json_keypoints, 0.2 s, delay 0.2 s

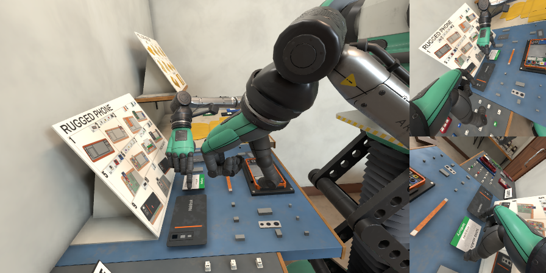R 516 -63 40, 0 -1 -100, -1 100 -1, 62, tips 15 -5 124, 15 100 125, 7 43 74, -10 40 66, -21 39 59. L 401 199 166, -11 -11 -99, -75 66 1, 36, tips 15 -12 112, 15 -82 113, 6 -44 74, -9 -40 66, -21 -39 60. Base. Camera 447 508 349, 3 -95 -32, -100 0 -8
{"right": {"points": [516.5, -61.7, 159.6, 516.5, -104.1, 40.1, 515.8, -22.1, 39.1], "thumb": [15.4, -5.5, 124.1], "index": [15.2, 99.5, 125.3], "middle": [6.6, 43.4, 74.1], "ring": [-9.5, 40.0, 66.1], "little": [-20.9, 39.0, 59.3]}, "left": {"points": [413.6, 212.0, 284.3, 379.6, 216.9, 166.0, 421.5, 180.1, 165.5], "thumb": [15.0, -12.1, 111.5], "index": [15.2, -82.2, 112.7], "middle": [6.0, -43.8, 74.0], "ring": [-9.5, -40.3, 66.0], "little": [-20.8, -39.1, 59.9]}, "base": [0.0, 0.0, 0.000]}

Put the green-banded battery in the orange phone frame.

{"right": {"points": [509.1, -66.7, 146.8, 509.0, -108.1, 26.9, 508.3, -26.2, 26.7], "thumb": [15.4, -5.6, 124.0], "middle": [6.6, 43.5, 73.6], "ring": [-9.6, 40.4, 65.6], "little": [-20.7, 38.9, 59.4]}, "left": {"points": [413.6, 211.8, 284.3, 379.4, 216.9, 166.0, 421.6, 179.8, 165.6], "thumb": [15.0, -11.6, 112.3], "middle": [6.0, -43.9, 73.6], "ring": [-9.5, -40.4, 65.4], "little": [-20.6, -39.0, 60.0]}}
